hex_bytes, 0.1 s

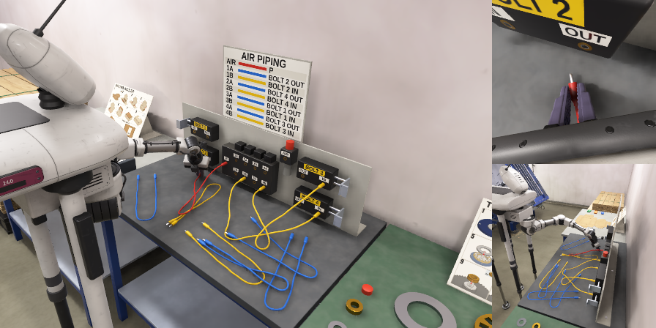R -190 833 1508, 9 87 49, 98 0 -18, 12. Base. Camera 1705, 2 46 89, 100 -4 0

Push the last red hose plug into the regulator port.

7EE80D70C7E880282EFF9800800800
